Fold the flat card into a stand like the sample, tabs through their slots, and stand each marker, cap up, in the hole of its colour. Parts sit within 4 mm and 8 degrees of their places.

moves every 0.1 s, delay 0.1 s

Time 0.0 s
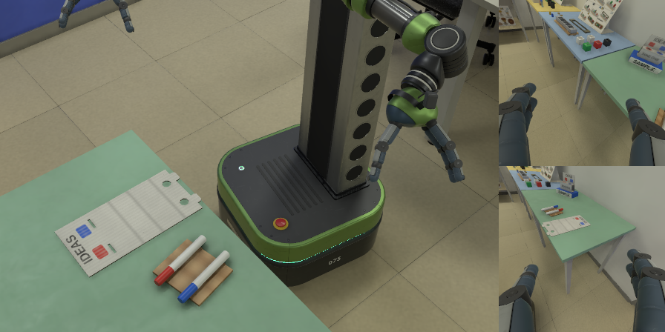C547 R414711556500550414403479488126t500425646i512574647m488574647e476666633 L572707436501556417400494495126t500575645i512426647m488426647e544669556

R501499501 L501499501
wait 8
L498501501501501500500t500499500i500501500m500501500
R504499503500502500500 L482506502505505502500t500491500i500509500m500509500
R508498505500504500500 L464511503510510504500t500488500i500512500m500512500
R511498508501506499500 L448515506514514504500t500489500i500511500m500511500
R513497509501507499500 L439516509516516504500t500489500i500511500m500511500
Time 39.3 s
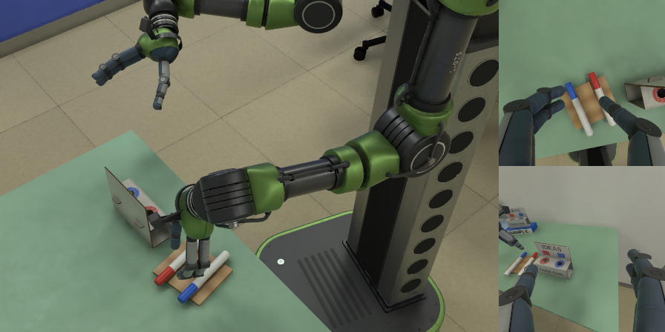C547 R439713500450535421415497552126t500425645i512574647m488574647e538692547 L469738414475596488459500591050t500534646i512467646m488468646e568692442

L505506494509478490500
L505506495509478489500
L505506495508478489500
L505505495508478489500
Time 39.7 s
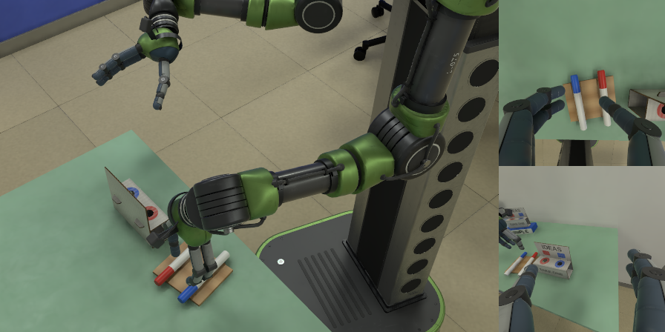C547 R439713500450536421415497552126t500425645i512574647m488574647e538692547 L471741412489599493438498579050t500534646i512467646m488468646e566692441

L503504496508479490500
L503503498506484493500
L502501499
hold
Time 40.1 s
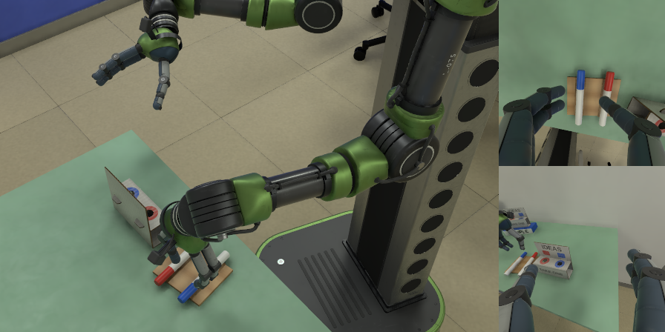C547 R439713500450536421415497552126t500425645i512574647m488574647e538692546 L472742411500600500423500564050t500534646i512467646m488468646e563691439

hold
hold
hold
L500511498t500495500i500505500m500504500
L499522497
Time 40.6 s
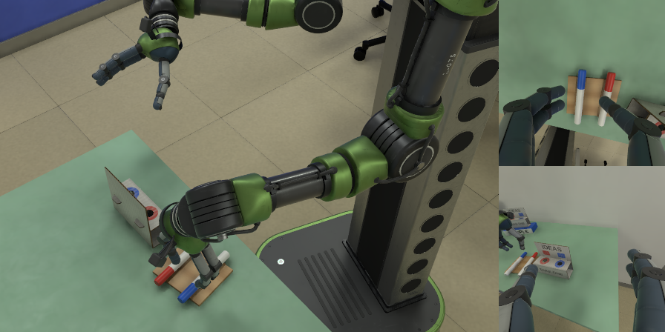C547 R439713500450535421415497552126t500425645i512574647m488574647e538692546 L472742411500600500422500563049t500534646i512467646m488468646e563691439

L499533496t500495500m500504500
L499535497t500495500i500505500m500504500
L500532499t500496500m500504500
L501526500t500498500i500501500m500501500
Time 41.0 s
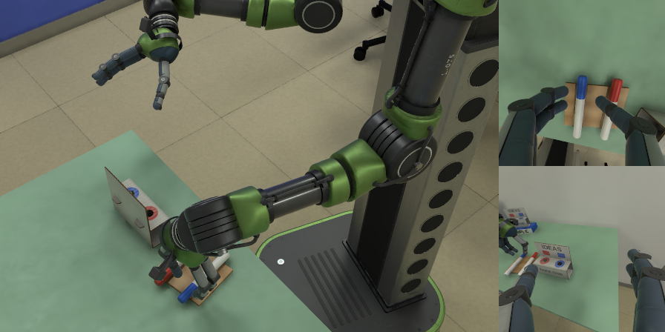C547 R439713500450536421415497552126t500425645i512574647m488574647e538692546 L472751410500600501422500563038t500528646i512473646m488472646e562691438

L501516500t500493498i500504499m500504499
Lt500498499i500501500m500501500
L501503500t500494498i500504499m500504499
Lt500498501i500504501m500503501
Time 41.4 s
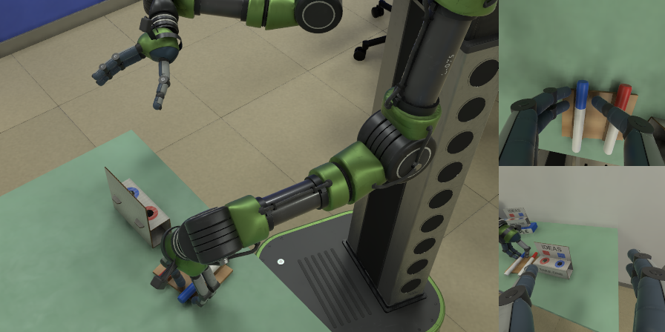C547 R439713500450535421415497552126t500425645i512574647m488574647e538692546 L472757410500600500422500563030t500523644i512476646m488475646e561691438

Lt500498501m500503501
Lt500498502i500503501m500503501
Lt500497500i500505500m500504500
Lt500495500i500505500m500505500
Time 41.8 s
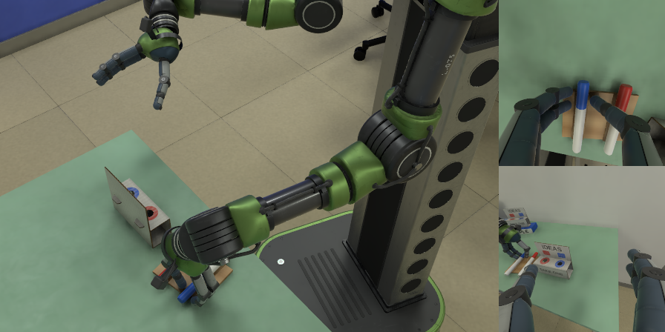C547 R439713500450535421415497552126t500425645i512574647m488574647e538692546 L472757410500600500422500563025t500520646i512479647m488478647e562691438

Lt500495500i500505500m500505500
Lt500495500i500505500m500505500
Lt500495500i500505500m500505500
Lt500495500i500501500m500502500
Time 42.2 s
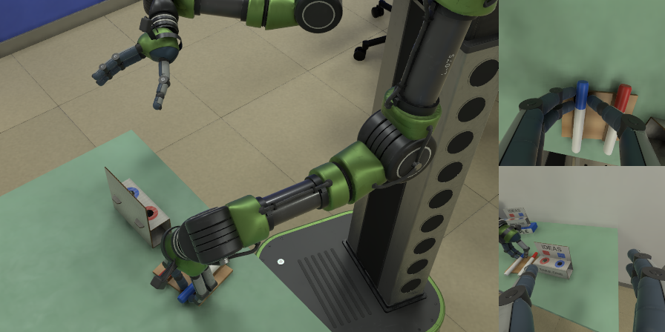C547 R439713500450535421415497552126t500425645i512574647m488574647e538692547 L471757410500600500422500563015t500516646i512484647m488483647e562691438

Lt500497499i500503499m500503499
L501501501t500495497i500505498m500505498
Lt500493497i500508498m500507498
Lt500492497i500508498m500507498
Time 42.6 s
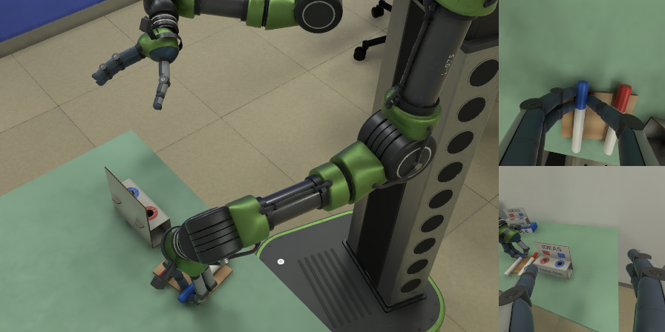C547 R439713500450535421415497552126t500425645i512574647m488574647e538692547 L471757410500600500422500563013t500514645i512484647m488484647e562691438

Lm500508498
Lt500491497i500508497m500508497
hold
Lt500490496i500510497m500509497
Lt500489496m500510497
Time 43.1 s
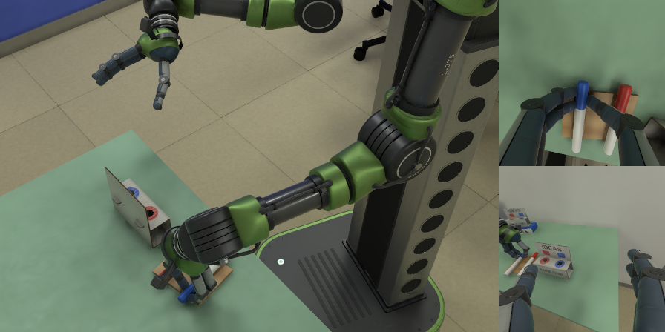C547 R439713500450535421415497552126t500425645i512574647m488574647e538692547 L472757410500600500422500563012t500514645i512485647m488485647e562691438

L501496501t500488495i500511496m500510496
L501491501
L501481502498501502500t500486494i500512495m500512495
L500471504495503504500
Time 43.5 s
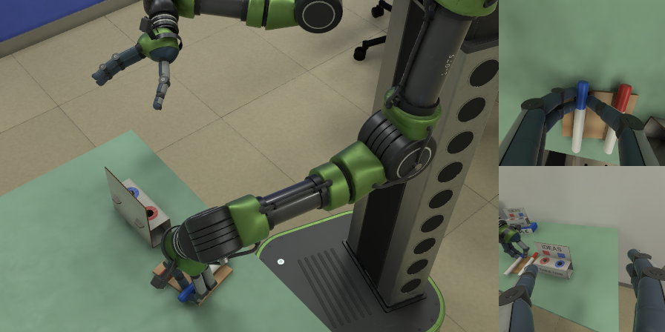C547 R439713500450536421415497552126t500425645i512574647m488574647e538692547 L472756410500600500422500563011t500514645i512485647m488485646e562691438

L499465509491505507500t500485493i500513495m500513495
L498463514487507510500
L497464519485509513500
L495466523484510515500
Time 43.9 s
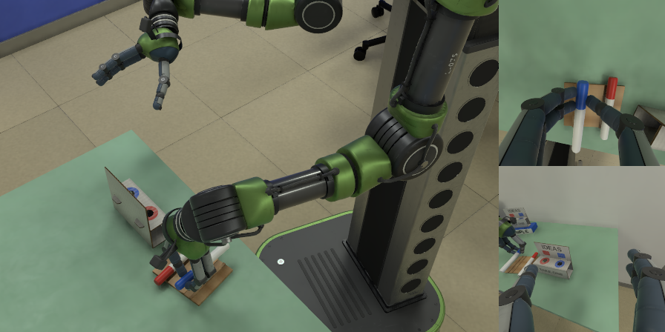C547 R439713500450535421415497552126t500425645i512574647m488574647e538692546 L471747412494600493425500566011t500513645i512486647m488485646e566692441

L494469526484511517500
L493472528484511517500
L493474530484511518500
L492476531485510518500
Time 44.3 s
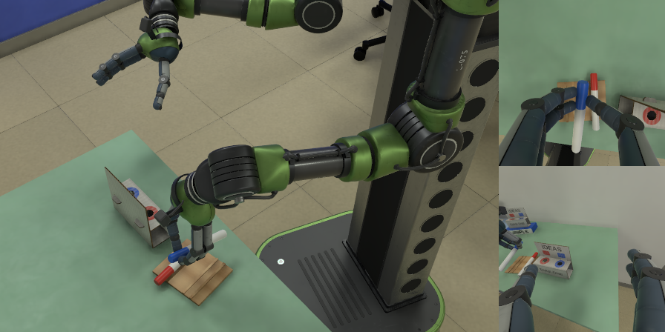C547 R439713500450535421415497552126t500425645i512574647m488574647e538692547 L469737419476594478433500574011t500513645i512485647m488485646e576692445

L491478533485510519500
L490479533486510519500
L489481534487511519500
L489482534487511520500
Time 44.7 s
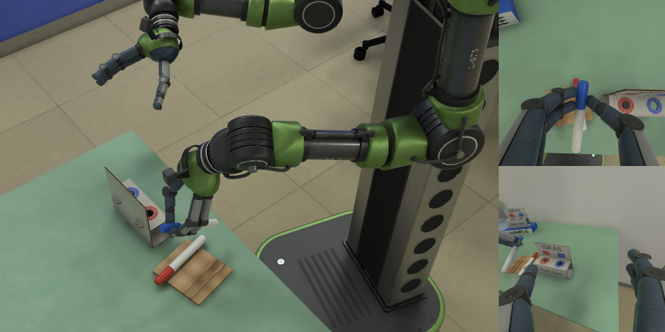C547 R439713500450535421415497552126t500425645i512574647m488574647e538692547 L465730429455583467441500581011t500513645i512485647m488485646e585691446

L489484534488511520500
L488485534488511521500
L487486534489511521500
L486487535489511521500
